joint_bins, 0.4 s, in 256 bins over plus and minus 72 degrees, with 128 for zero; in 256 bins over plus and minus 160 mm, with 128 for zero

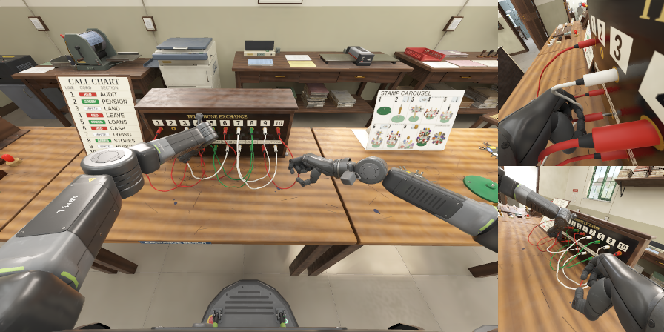R joints 52 65 -64 111 100 -28 -5, 451 -157 156, 1 53 -85, 77 53 34, 7, tips 18 31 107, 18 63 108, 6 43 74, -10 40 66, -22 39 60. L joints 78 17 -95 50 45 -91 149, 648 281 70, 38 9 -92, 22 -98 -1, 0, tips 15 -37 107, 20 -52 108, 7 -45 62, -11 -43 56, -22 -42 51. Torso joints 319. Base. Head 0 46. Camera 84 -1 610, 68 0 -73, 0 -100 0

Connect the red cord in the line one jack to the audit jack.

128 128 128 128 128 128 128 18 128 128 128 128 128 128 128 128 128 128 128 128 128 128 128 127 124 128 122 123 134 132 1 129 126 126 129 129 126 128 128 128 128 128 128 128 128 128 128 128 128 128 128 128
